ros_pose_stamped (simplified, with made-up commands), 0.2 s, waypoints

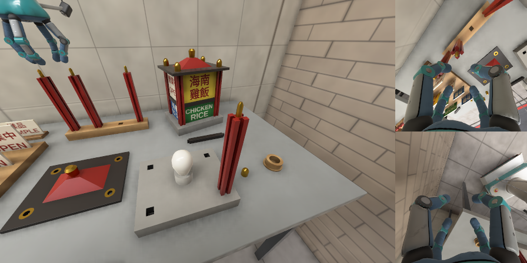R 388 -418 131, 1 0 -100, -19 98 0, 55, tips 0 -34 123, 34 0 123, 0 34 123, -34 0 123. L 438 499 265, -1 1 -100, 51 -86 -1, 50, tips 0 31 123, 32 0 123, 0 -32 123, -32 0 123. Base. Head 15 35. Camera 162 23 306, 79 21 -57, 26 -97 0
right_pose: {position: {x: 0.3880, y: -0.4177, z: 0.1305}, orientation: {x: -0.094, y: 0.996, z: 0.001, w: 0.006}}
right_gripper: {position: 0.0551}
right_thumb: {thumb_x: 0.0000, thumb_y: -0.0344, thumb_z: 0.1226}
right_index: {index_x: 0.0345, index_y: 0.0000, index_z: 0.1228}
right_middle: {middle_x: 0.0000, middle_y: 0.0341, middle_z: 0.1228}
right_ring: {ring_x: -0.0345, ring_y: 0.0000, ring_z: 0.1229}
left_pose: {position: {x: 0.4385, y: 0.4992, z: 0.2653}, orientation: {x: -0.964, y: -0.266, z: 0.006, w: 0.005}}
left_gripper: {position: 0.0499}
left_thumb: {thumb_x: 0.0000, thumb_y: 0.0315, thumb_z: 0.1231}
left_index: {index_x: 0.0319, index_y: 0.0000, index_z: 0.1228}
left_middle: {middle_x: 0.0000, middle_y: -0.0318, middle_z: 0.1228}
left_ring: {ring_x: -0.0318, ring_y: 0.0000, ring_z: 0.1227}
base: {forward: 0.0000, left: 0.0000, turn_left: 0.000}
head: {pan: 0.261, tilt: 0.612}

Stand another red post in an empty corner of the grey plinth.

right_pose: {position: {x: 0.3882, y: -0.4177, z: 0.1300}, orientation: {x: -0.094, y: 0.996, z: 0.001, w: 0.005}}
right_gripper: {position: 0.0547}
right_index: {index_x: 0.0342, index_y: 0.0000, index_z: 0.1228}
right_middle: {middle_x: 0.0000, middle_y: 0.0342, middle_z: 0.1228}
right_ring: {ring_x: -0.0339, ring_y: 0.0000, ring_z: 0.1228}
left_pose: {position: {x: 0.4490, y: 0.5442, z: 0.2580}, orientation: {x: -0.965, y: -0.262, z: 0.002, w: 0.001}}
left_gripper: {position: 0.0501}
left_thumb: {thumb_x: 0.0000, thumb_y: 0.0316, thumb_z: 0.1230}
left_index: {index_x: 0.0320, index_y: 0.0000, index_z: 0.1227}
left_middle: {middle_x: 0.0000, middle_y: -0.0320, middle_z: 0.1227}
left_ring: {ring_x: -0.0320, ring_y: 0.0000, ring_z: 0.1227}
head: {pan: 0.260, tilt: 0.612}
